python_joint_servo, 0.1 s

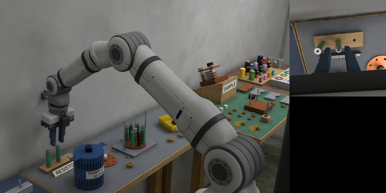R joints 16 56 70 0 48 -4, 732 -195 900, 11 -3 -99, -22 -98 0, 26. Torso joints 541. Camera -109 852 1603, 40 -84 -37, -90 -44 4
arm.servo_j([0.285, 0.972, 1.216, 0.006, 0.844, -0.070])
arm.gripper.move(0.026)
torso.move(0.541)

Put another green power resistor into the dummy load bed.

arm.servo_j([0.286, 1.005, 1.219, 0.006, 0.808, -0.072])
